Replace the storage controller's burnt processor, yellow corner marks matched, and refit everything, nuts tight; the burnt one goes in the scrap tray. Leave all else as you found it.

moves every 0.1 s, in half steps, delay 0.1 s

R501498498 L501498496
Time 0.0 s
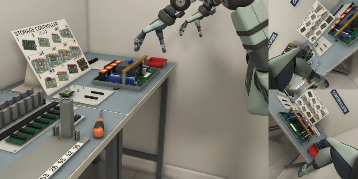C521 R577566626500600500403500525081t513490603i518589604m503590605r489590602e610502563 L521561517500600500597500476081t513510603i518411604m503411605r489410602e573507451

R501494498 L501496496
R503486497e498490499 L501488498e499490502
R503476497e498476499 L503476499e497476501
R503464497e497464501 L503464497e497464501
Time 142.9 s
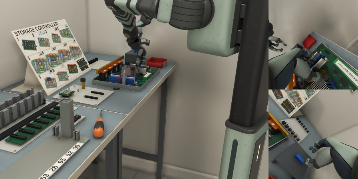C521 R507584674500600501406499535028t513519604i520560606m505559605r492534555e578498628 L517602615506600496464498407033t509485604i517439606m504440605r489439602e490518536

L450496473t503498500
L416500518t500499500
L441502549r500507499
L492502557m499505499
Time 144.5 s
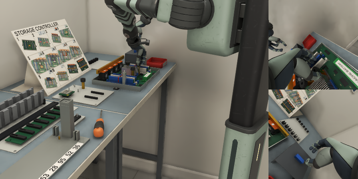C521 R507584674500600501406499535028t513519604i520560606m505559605r492534555e578498628 L517602615506600496464499407033t509485605i517439606m503440605r490439602e490517536

L448498472t502498500e476508467
L416502520e495520496
L439504550
L492502557
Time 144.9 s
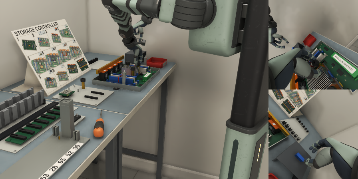C521 R508584674500600501406499535028t513519604i520560606m505559605r492534555e579498628 L508602613506600496464499407033t513482605i518436606m504437606r490438602e487517531

L552498521
L578496474
L557496440
L511494436t508494500
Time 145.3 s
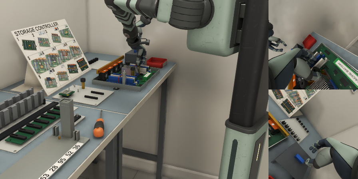C521 R507584674500600501406499535028t513519604i520560606m505559605r492534555e578498628 L517602615506600496464498407033t509485605i517439606m503439605r490439602e490517536

L448498472t502498500
L416502518
L441504550r499507499
L492502557
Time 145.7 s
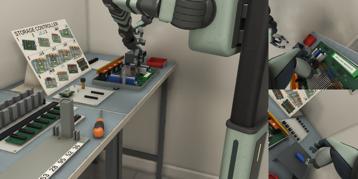C521 R508584674500600501406499535028t513519604i520560606m505559605r492534555e579498628 L508602613506600496464499407033t513482605i518436606m504437606r490438602e487516532

L550498521e520512527
L578496474r500499500
L558496441r500499500
L513494437503500499500t508494500
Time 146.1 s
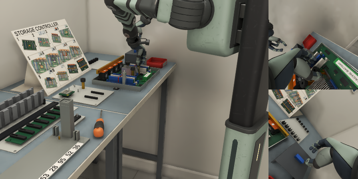C521 R506584674500600501406499535028t513519604i520560606m505559605r492534555e578498628 L517602615506600496464498407033t509485605i517439606m503439605r489439602e490518536

L448496472t502498500
L415500515r500501500
L435504536r500507499
L478504535499498502500m499506499
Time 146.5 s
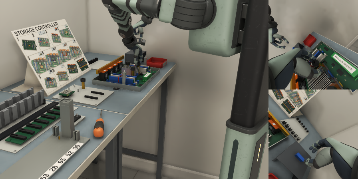C521 R508584674500600501406499535028t513519604i520560606m505559605r492534555e579498628 L508601613506600497464499407033t513482605i518435606m504437606r489438602e487517531

L519500513504500508500m500501500r500501500
L537498492506500513500
L528498487505498510500
Le498508499
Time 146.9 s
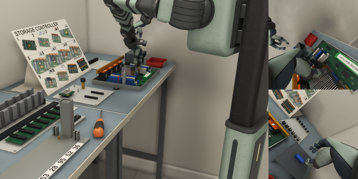C521 R507584674500600501406499535028t513519604i520560606m505559605r492534555e578498628 L511602615501600499465499406030t513482605i517439606m503440605r490439602e489516534

hold
hold
hold
hold
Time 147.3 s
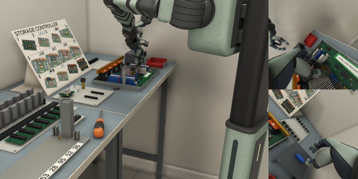C521 R507584674500600501406499535028t513519604i520560606m505559605r492534555e578498628 L511602615500600499465499406030t513482605i517439606m504440605r489439602e489517534

hold
L503498497
hold
hold
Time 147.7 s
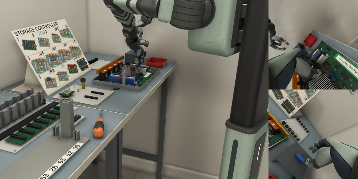C521 R507584674500600501406499535028t513519604i520560606m505559605r492534555e578498628 L512602615500600499465499406030t513482605i517439606m504440605r489439602e489517534

hold
hold
L526496488496500492500
L547494477494500487500
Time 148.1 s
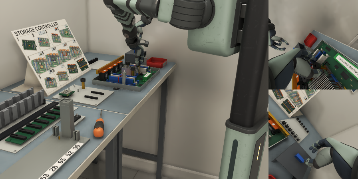C521 R507584674500600501406499535028t513519604i520560606m505559605r492534555e578498628 L512602615500600499465499406030t513482605i517439606m504440605r489439602e489517534

L532496465
L499496461499500497500
L451498488
L417500522
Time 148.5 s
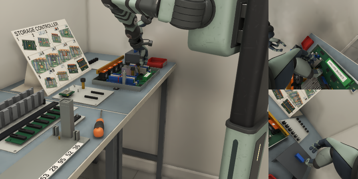C521 R507584674500600501406499535028t513519604i520560606m505559605r492534555e578498628 L517601609506600497465499406030t513482605i517439606m504440605r490435603e487516531

L441502550
L492502557m499506499
L551500523m500501500
L577498476e500500500
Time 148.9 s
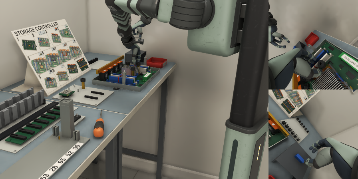C521 R507584674500600501406500535028t513519604i520560606m505559605r492534555e578498628 L510602619506600496465498406031t512482605i517439606m503439606r489439602e490518536

L558496441
L514494435t508493500
L450496473t502498500
L416500520
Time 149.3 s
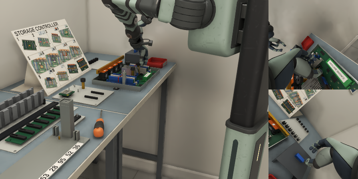C521 R508583674499600501406499535028t513519604i520560606m505559605r492534555e579498628 L517601609506600497465499406030t513482605i517439606m504439606r490435603e487516531

L439504550
L492502557m499505498
L552498521
L579496476m500501500e500498500
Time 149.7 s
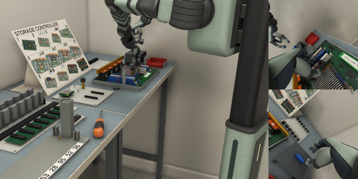C521 R506584674500600501406500535028t513519604i520560606m505559605r492534555e578498628 L509602619506600496465498406031t512482605i517439606m504439605r489439602e490518536

L558496441t505498500
L511496436t508493500
L448498472t502498500
L415500517
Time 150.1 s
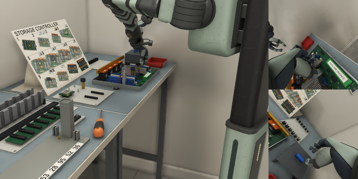C521 R508583674499600501406499535028t513519604i520560606m505559605r492534555e579498628 L517601609506600497465499406030t513482605i517439606m504440606r490436603e487516531

L433502537t499500500
L478502535m499506498
L523500513504500506500m499501499
L538500491506500513500
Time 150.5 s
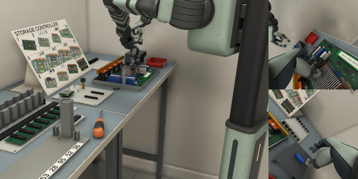C521 R506584674500600501406500535028t513519604i520560606m505559605r492534555e578498628 L508602616506600496465499406030t513482605i517439606m504440605r489439602e489518534

L526498486505500510500
hold
hold
L498500499
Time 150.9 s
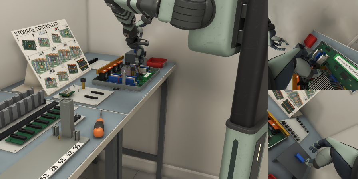C521 R507584674500600501406499535028t513519604i520560606m505559605r492534555e578498628 L512602614500600499465499406030t513482605i517439606m503439605r489439602e489516534

hold
hold
L501498496500530500500t500497500i500503500m500501501r500502500
L499500497500554500500t500494500i500506500m500504501r500505500
